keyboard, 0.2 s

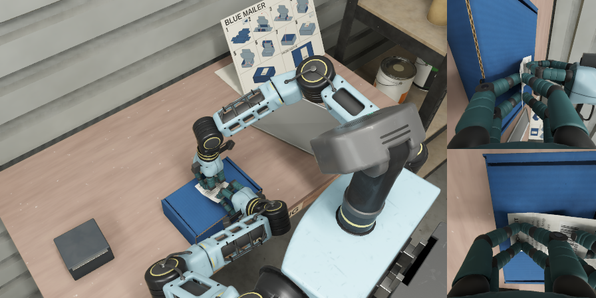R -43 1101 770, -2 100 2, 64 3 -77, 0, tips 19 -8 128, 19 5 128, -19 6 128, -19 -6 128. L 8 1081 710, -55 53 65, -34 -85 41, 0, tips 19 6 130, 19 -6 129, -19 -4 131, -19 8 130. Base. Camera 1193, 0 78 63, 100 0 0

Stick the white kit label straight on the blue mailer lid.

R> thumb 0 11 -5 index 0 -15 -9 middle 0 -15 -9 ring 0 15 -9
